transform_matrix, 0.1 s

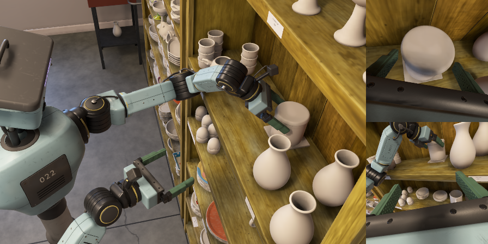R 389 225 1529, 17 98 -6, 98 -17 -1, 110. L 496 576 1539, 64 45 -62, 58 -82 1, 110. Camera 785 -179 2237, -49 53 -69, 74 68 0
right matrix: 0.016 0.985 0.172 0.389 0.059 -0.173 0.983 0.225 0.998 -0.005 -0.061 1.529; gripper: 0.110
left matrix: 0.499 0.579 0.645 0.496 0.366 -0.815 0.449 0.576 0.786 0.012 -0.619 1.539; gripper: 0.110

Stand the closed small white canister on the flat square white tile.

right matrix: 0.015 0.985 0.172 0.389 0.056 -0.173 0.983 0.225 0.998 -0.005 -0.058 1.529
left matrix: 0.502 0.578 0.643 0.467 0.366 -0.816 0.447 0.554 0.783 0.011 -0.622 1.559
